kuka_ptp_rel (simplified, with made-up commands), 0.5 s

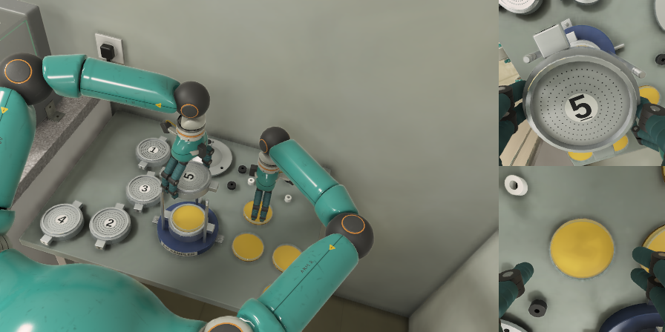R joints 109 56 -78 82 95 -85 -139, 587 -167 62, 1 0 -100, -99 -17 -1, 96, tips 0 -57 146, 12 56 147, -12 56 147. L joints 147 44 -97 93 -56 82 51, 458 -4 224, 0 0 -100, 93 -37 0, 96, tips 0 57 146, 12 -56 147, -12 -56 147. Torso joints 394. Base. Camera -141 -252 999, 66 12 -74, 31 -94 12

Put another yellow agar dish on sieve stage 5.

R: PTP_REL {A1 -1.66, A2 -0.63, A3 -1.88, A4 -0.30, A5 -0.44, A6 3.12, A7 0.29}
R: GRIP(95.9)
L: PTP_REL {A1 -7.80, A2 -2.82, A3 -4.57, A4 5.75, A5 -8.78, A6 -10.39, A7 5.08}
L: GRIP(81.2)
